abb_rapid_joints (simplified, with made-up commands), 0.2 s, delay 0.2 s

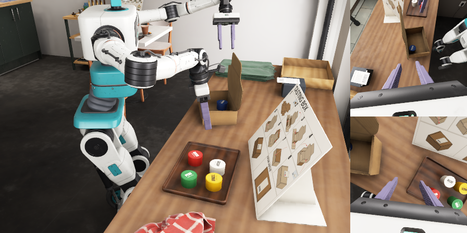R joints 94 69 -102 125 77 -77 60, 408 -287 108, 18 0 -98, -4 -100 -1, 76. L joints 88 36 -67 60 106 -97 -65, 579 192 266, -2 -50 -87, -100 4 0, 50. Torso joints 354. Base. Camera 224 -1336 685, 5 88 -47, 100 -7 -1
T_ROB_R: MoveAbsJ [93.7,68.7,-101.6,125.0,77.5,-77.0,60.3], v10, fine, tool0;
T_ROB_R: g_MoveTo 76.4;
T_ROB_L: MoveAbsJ [88.4,36.0,-66.8,59.9,105.7,-96.8,-64.6], v10, fine, tool0;
T_ROB_L: g_MoveTo 49.6;
Set_torso [353.8];
Set_base [0.0,0.0,0.0];

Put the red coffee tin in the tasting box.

T_ROB_R: MoveAbsJ [91.7,87.7,-101.2,127.3,77.2,-75.1,43.8], v400, fine, tool0;
T_ROB_L: MoveAbsJ [88.4,35.9,-66.8,59.9,105.7,-96.8,-64.6], v10, fine, tool0;
